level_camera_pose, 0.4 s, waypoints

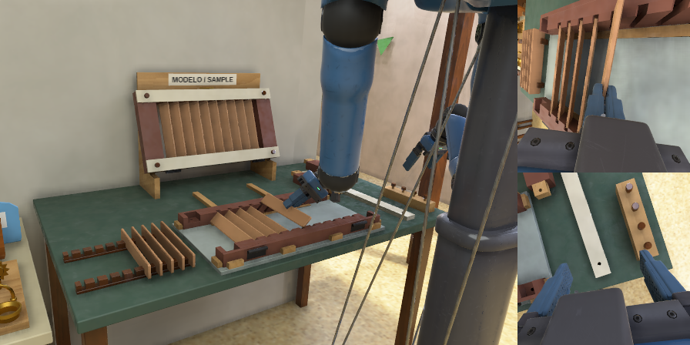R 573 377 1402, -22 85 47, 90 0 43, 94. L 122 493 1257, -74 66 -8, 59 71 38, 6. Base. Camera 558, 2 30 96, 100 -5 0
R643594600478585547590500543094 L531623564426566492559571538006 B500500500

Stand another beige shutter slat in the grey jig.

L526628561426566493559571538000
